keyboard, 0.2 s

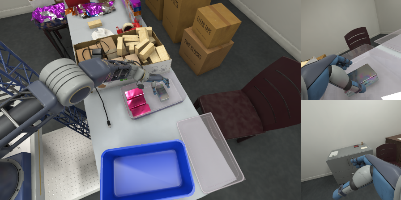R -372 303 -477, 87 49 -8, -11 3 -99, 81, tips 13 -10 103, 18 89 104, 3 90 105, -11 90 102. L 58 668 409, 35 88 -33, -88 18 -44, 67, tips 13 -1 105, 18 -81 106, 3 -82 105, -10 -80 102. Camera 718, 0 89 46, 100 0 0

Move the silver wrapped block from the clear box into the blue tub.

L> d4 f15 s4 x1 thumb 0 2 -1 middle 0 1 0
